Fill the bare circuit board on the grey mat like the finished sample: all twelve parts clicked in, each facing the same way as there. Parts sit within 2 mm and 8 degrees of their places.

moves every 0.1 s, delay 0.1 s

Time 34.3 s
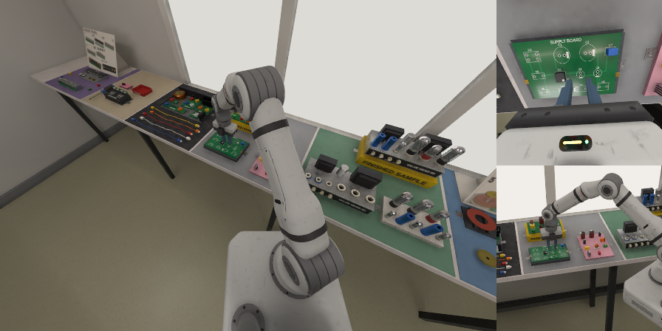C553 R470656407500600500587500451026e500547338 E500553

R550498458
R550499458
R550500458
R549501458
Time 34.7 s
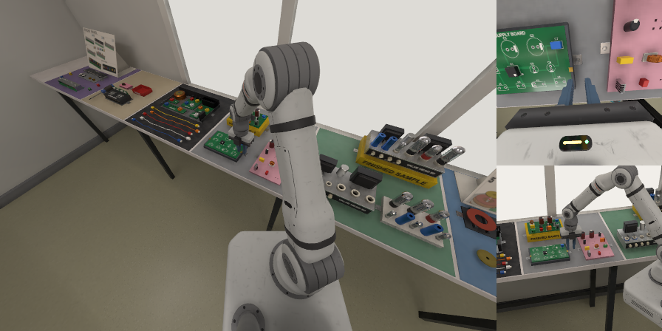C553 R490655390500600501587500451022e511533328 E500553

R549501458499501500500
R547502460
R544503463
R535505470
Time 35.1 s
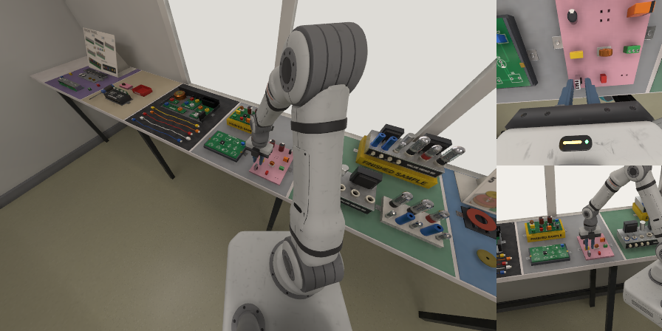C553 R509656374500600500587500451022e521525318 E500553

R524508480
R512509490
R505509497
R501506499
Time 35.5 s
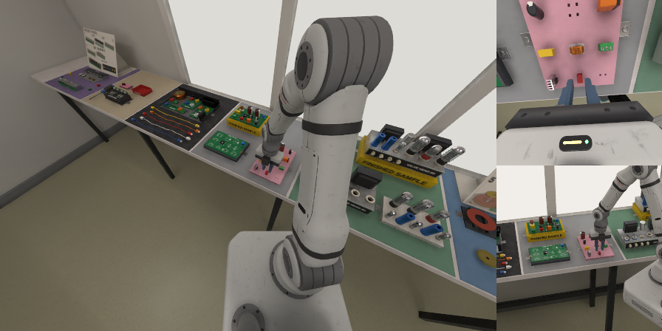C553 R518659367500600500587500451022e525523315 E500553

hold
hold
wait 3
R500507500
R500514500
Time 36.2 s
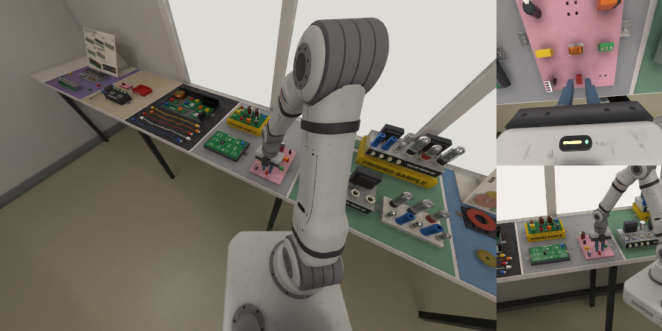C553 R518660367500600500587500451022e525523316 E500553

R500514500
R500509500500500500479
hold
hold
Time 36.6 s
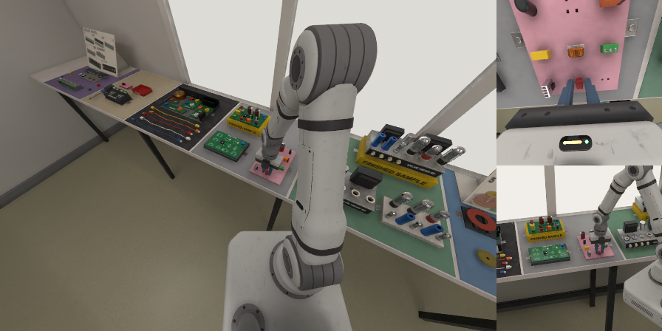C553 R518665367500600500587500451020e525525320 E500553

hold
R500499500
R500491500
R498482502500501500500
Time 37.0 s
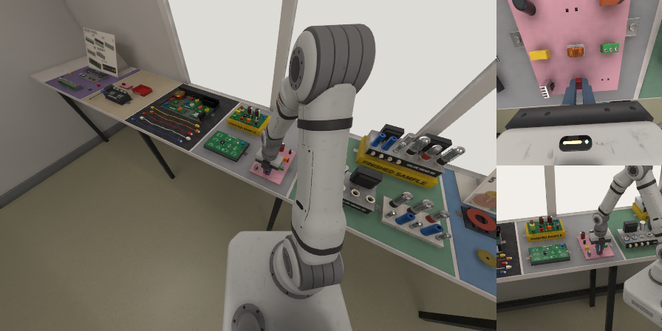C553 R518665367500600500587500451011e525526320 E500553

R486473509500510500500
R472469518500520500500
R457474527500530500500
R449481533500535500500
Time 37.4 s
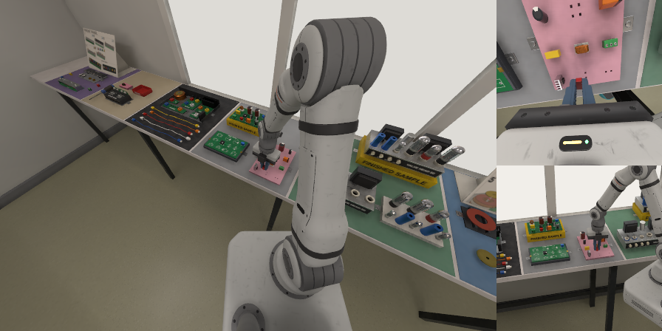C553 R512656370500600500580500440011e523523315 E500553

R445489535500539500500
R444493537501540501500
R443496536501541501500
R443498536501541501500
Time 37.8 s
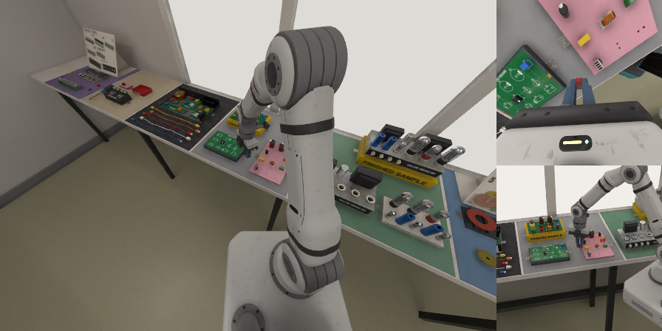C553 R491650384501600500540499408011e514527320 E500553

R443502536500541500500
R445505536501540501500
R448509534501537501500
R455512530501533501500
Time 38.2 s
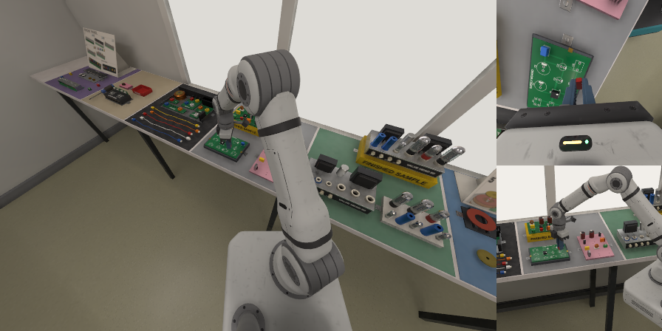C553 R469650398501600499485500401011e502538330 E500553

R468515521500524500500
R482517513501514500500
R493514505501506501500
R498509501
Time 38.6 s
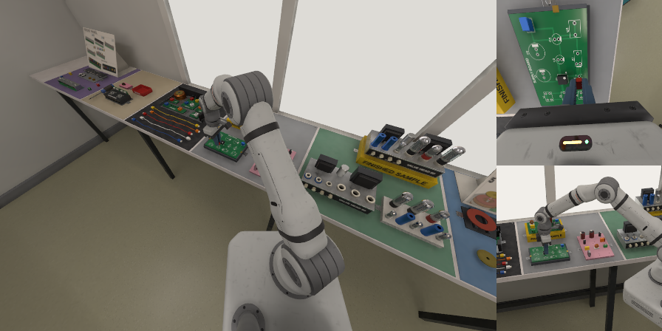C553 R455656407501600500452500412011e494550337 E500553

R501504500
R501502500
hold
hold
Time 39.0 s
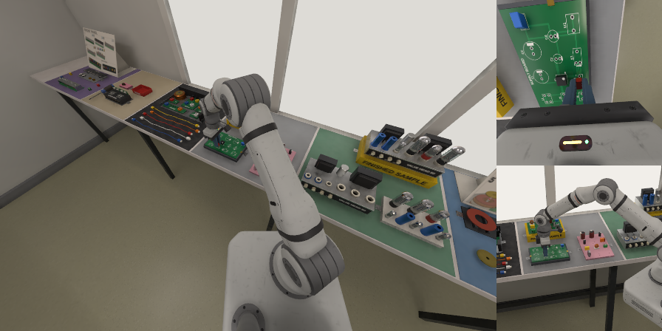C553 R454659408500600500451500413011e493551338 E500553

hold
R500502499
R500505499
R500507499
R500508500
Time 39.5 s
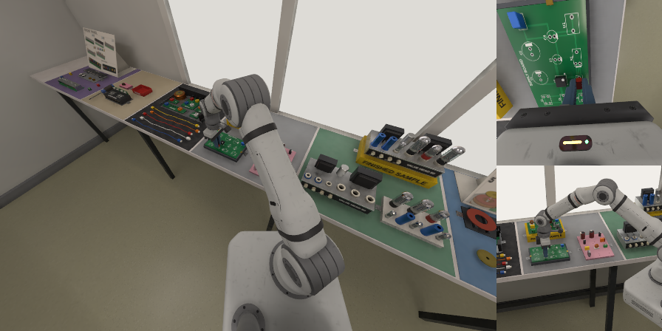C553 R454660407500600500451500413011e493551338 E500553

R500511500
R500516500
R501521500
R501524500
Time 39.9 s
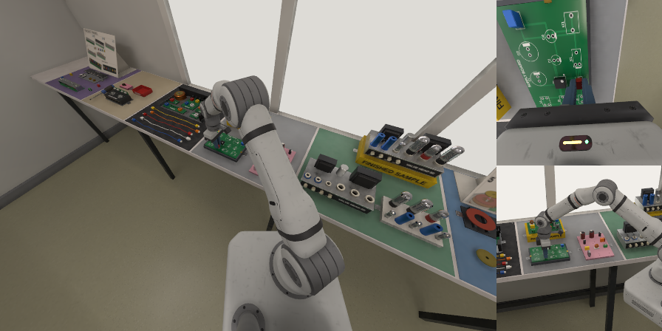C553 R454662408499600501451501413011e492552340 E500553

R501523500499500499500
R501521500
R501513500
R501504499
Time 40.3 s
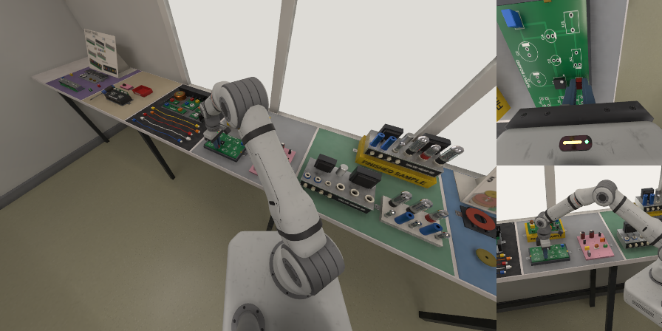C553 R454662409500600501451500413011e492553341 E500553

R501501499
R501499499
hold
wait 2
R501499500500500500510
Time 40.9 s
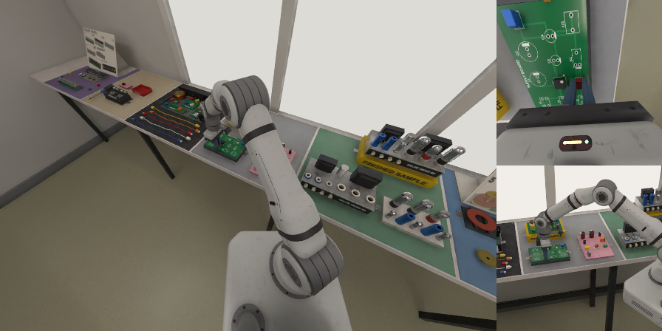C553 R454662407500600500451500413011e493552339 E500553

R501499500500500500506
hold
hold
R499495500
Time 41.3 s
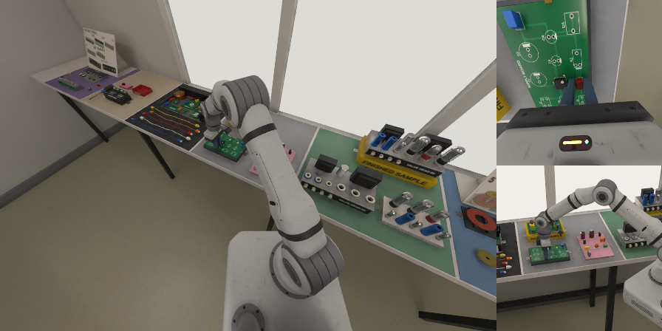C553 R454662408500600500451500413017e493552339 E500553

R500486499
R508478496
R523475490
R540478483500500500506
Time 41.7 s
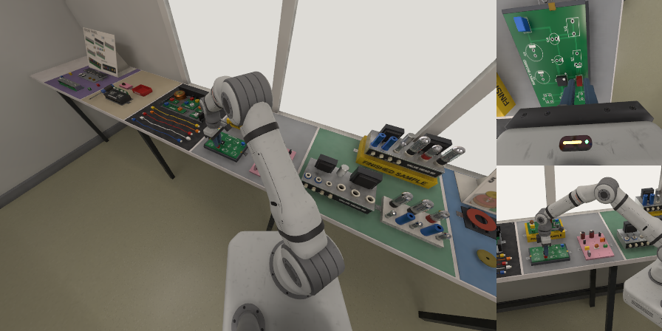C553 R456656407500600500451500413017e494549337 E500553

R553486478
R560493475
R562497474499500499500
R562498474
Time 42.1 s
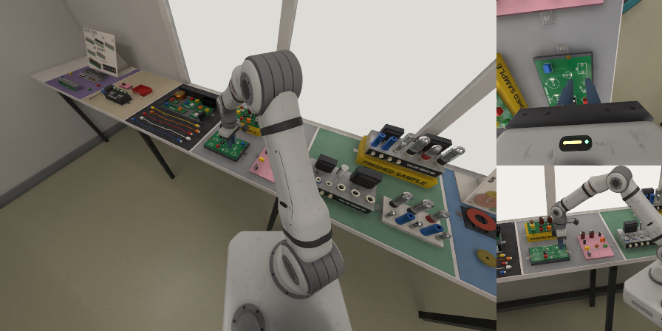C553 R477651398499600501451500413023e505537330 E500553

R562500474
R562501474
R562502474
R562503474
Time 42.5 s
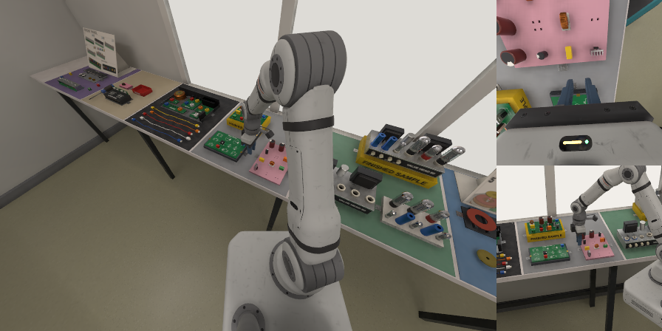C553 R502651388500600500451500413023e517528323 E500553

R562505474
R559508475
R554510477
R543513482
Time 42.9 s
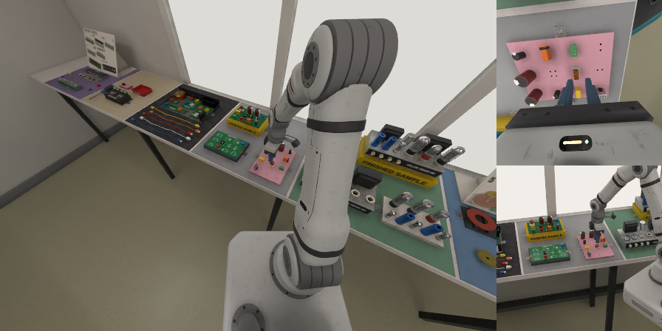C553 R526653377500600500451500413023e528523317 E500553

R529516489
R515515495
R505512498
R501507500
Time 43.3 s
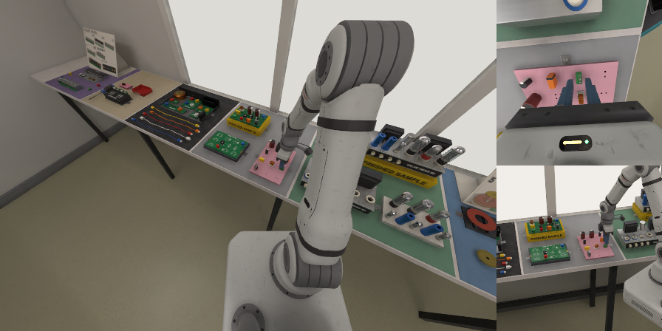C553 R537659373500600500451500413023e534524318 E500553

hold
hold
hold
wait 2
R499507500
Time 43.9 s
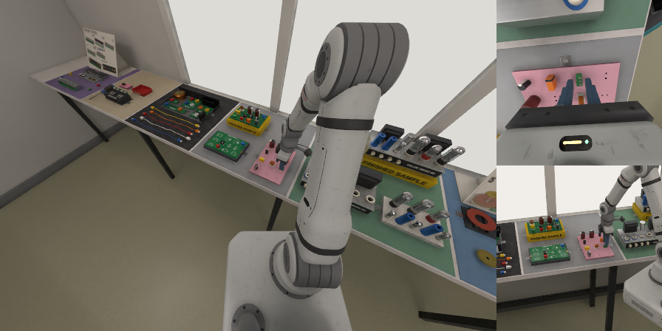C553 R537660373500600500451500413023e535525320 E500553

R499514500
R500515500
R500509500500500500478
R500504499
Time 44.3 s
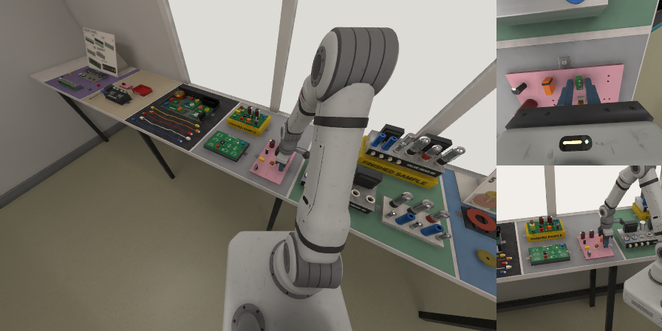C553 R537664373500600500451500413023e534527323 E500553

hold
hold
R500499500
R500492500
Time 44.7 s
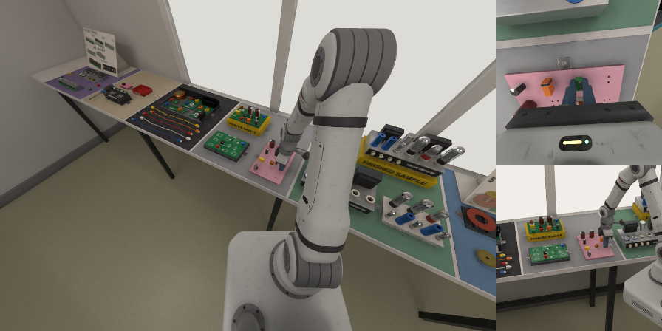C553 R536665373500600500451500413012e534527323 E500553

R499483501500498500500
R491474504500491500500
R480471508500481500500
R470476512500472500500
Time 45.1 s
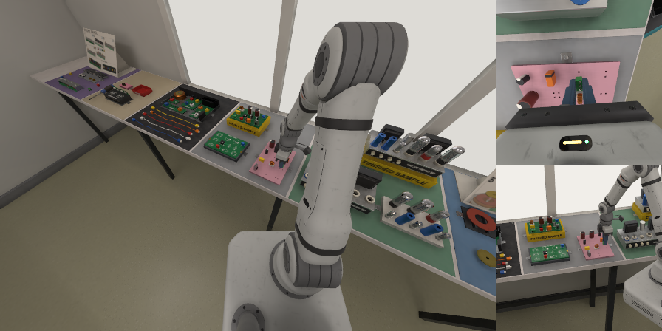C553 R534658374500600500458500409012e534525319 E500553

R464484515500466500500
R461491517500463500500
R460493518500462500500
R461495517499462501500
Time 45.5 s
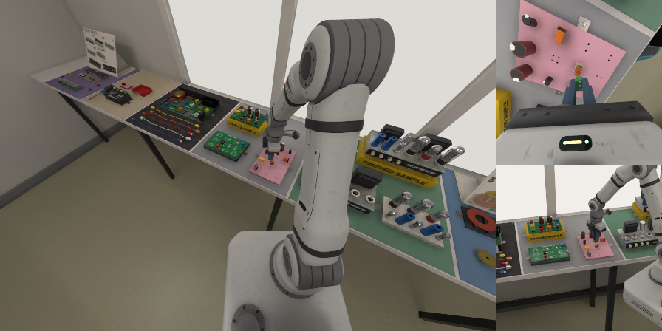C553 R520652380501600500504500400012e528524317 E500553

R461496516499462501500
R461497516500462500500
R460497516500462500500
R461497517500462500500
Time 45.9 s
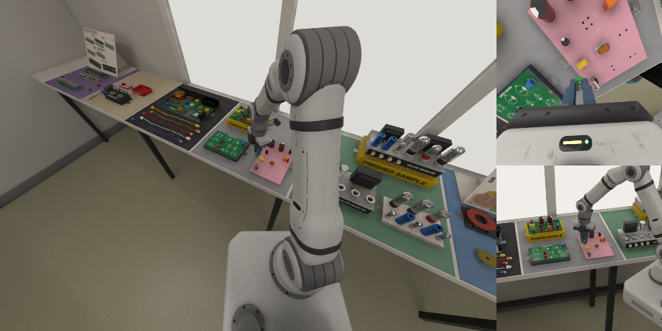C553 R504650387501600500554500416012e521526321 E500553

R461498517500462501500
R461499517500462501500
R461500517500462500500
R461500517500462500500
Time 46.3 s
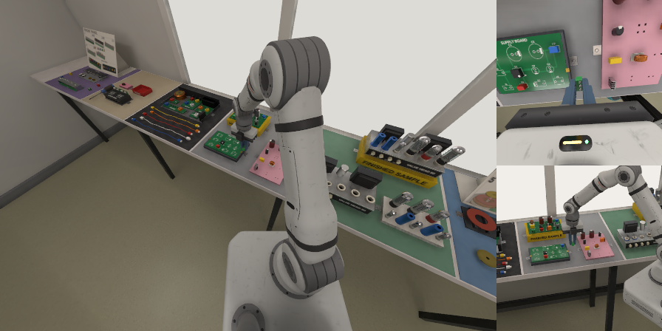C553 R489649394500600500589500455012e513531325 E500553

R461500517500462500500
R461501516500462501500
R461502516500462501500
R461502517500462500500
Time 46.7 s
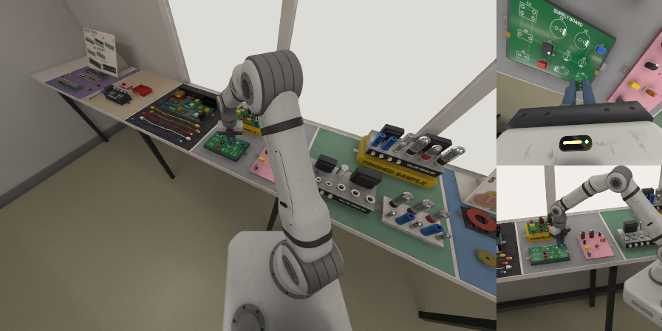C553 R473650400500600500600500506012e505537330 E500553

R461502517500462500500
R461504517500462500500
R461506516500462501500
R462508516501462501500
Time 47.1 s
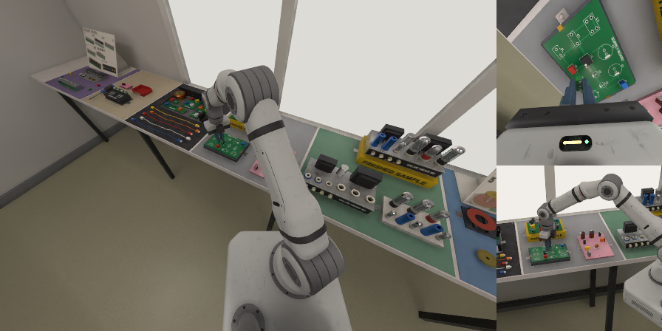C553 R457651407501600499583500556012e497546335 E500553

R463510515501464500500
R473513512500474500500
R483515507500484500500
R494512503
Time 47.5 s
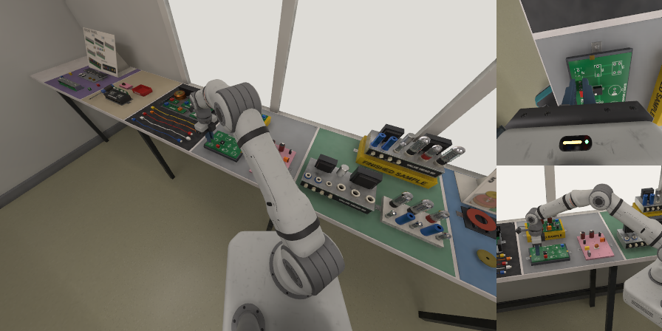C553 R445656413501600499552500585012e489557340 E500553

R498508501
hold
R501502500500500500500
hold
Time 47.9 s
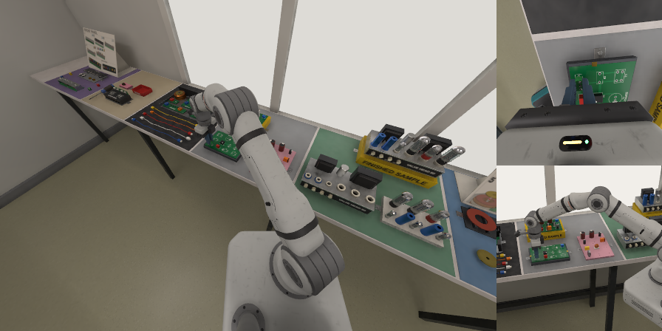C553 R443659413500600500549500587012e487560342 E500553

hold
R500499500
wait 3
R500501500
R500503499
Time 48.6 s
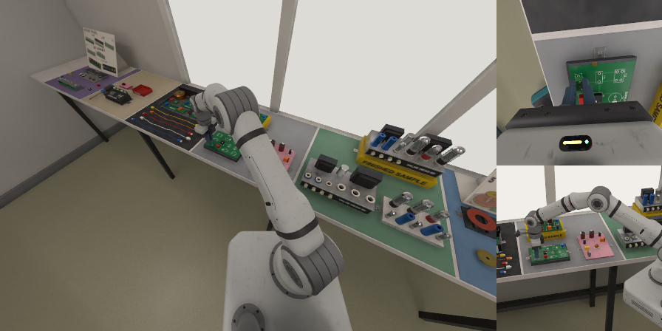C553 R444659413500600500549500587012e487560342 E500553

R500506499
R500508500
R500511500
R500513500
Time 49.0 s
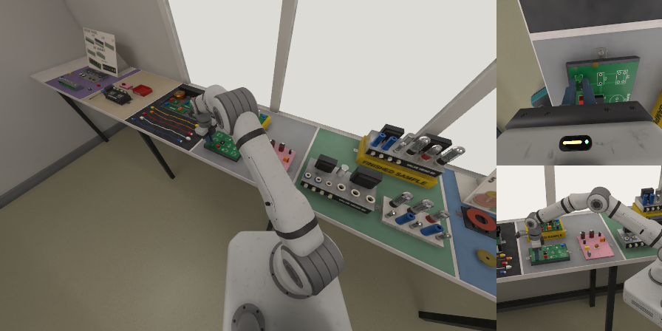C553 R443661413500600500549500587012e487560342 E500553

R500518500
R500523500
R500523500
R500522500
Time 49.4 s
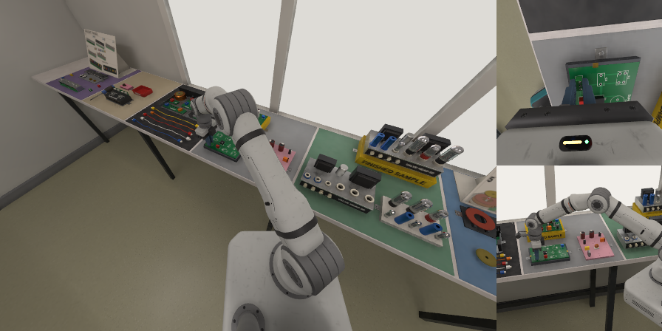C553 R443662414500600501549500587012e486562344 E500553

R500513500
R500504500
R500500500
R500498500
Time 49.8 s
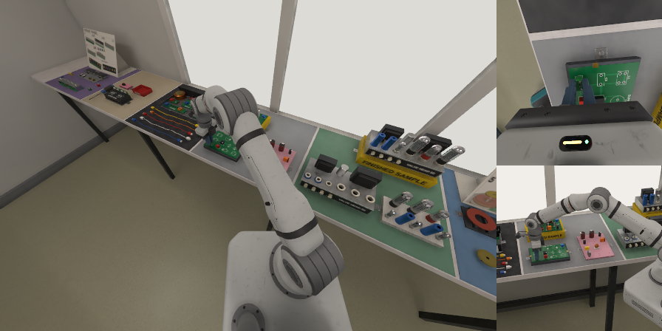C553 R443661413500600500549500587012e487561342 E500553

hold
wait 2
R500498500500500500510
R500498500500500500506
hold
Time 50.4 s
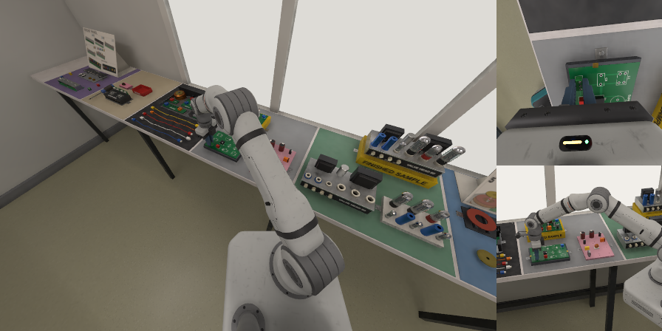C553 R443661413500600500549500587017e487561342 E500553

hold
R500495500
R500487500
R508480497
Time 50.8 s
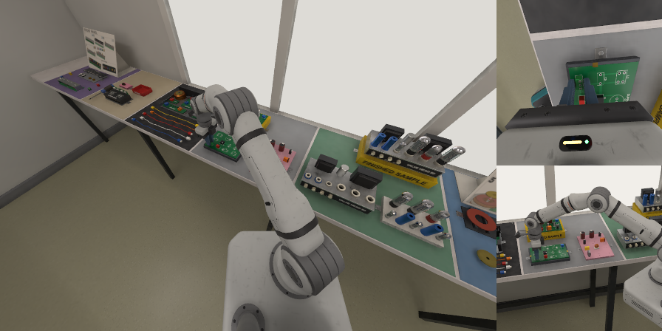C553 R443660413500600500549500587018e487560342 E500553

R523478491
R541482484500500500504
R554489479
R560496476
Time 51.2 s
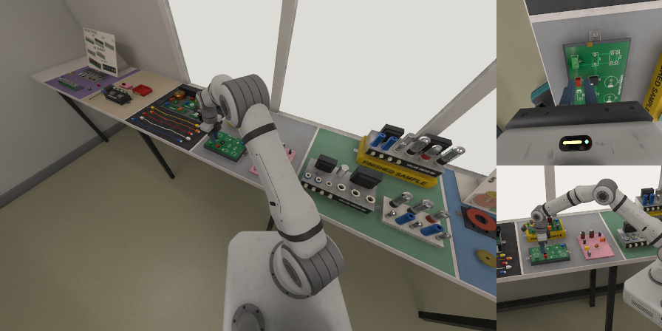C553 R454652409500600500549500587021e493551338 E500553

R562499476
R562499477
R562500476
R562501476
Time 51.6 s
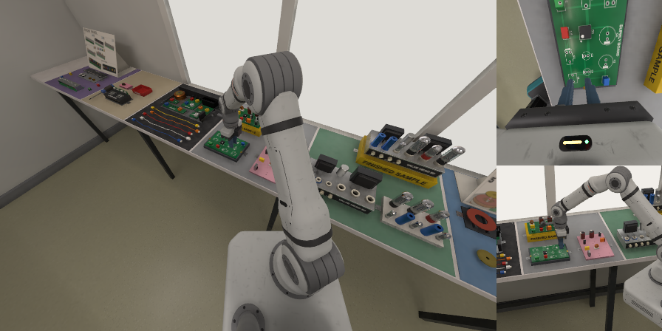C553 R479652400499600500549500587022e506538331 E500553

R562502476
R559503478
R555505479
R542509484
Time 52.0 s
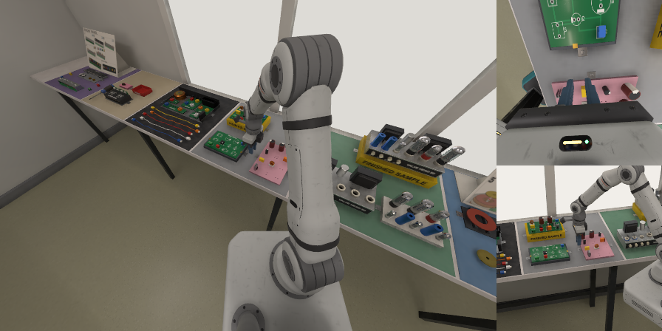C553 R503653390499600500549500587022e518530325 E500553

R525514490
R510515496
R503512499
R501507500
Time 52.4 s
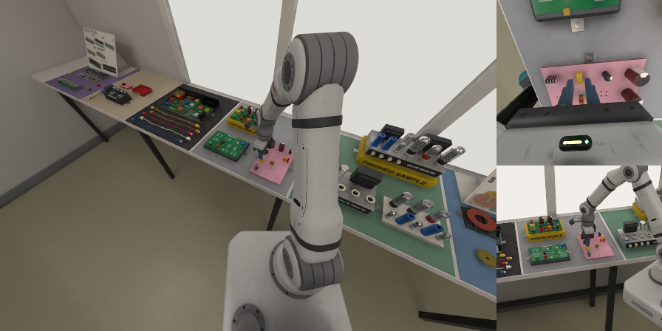C553 R512658386500600500549500587022e523529325 E500553

hold
hold
hold
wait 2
R500505500
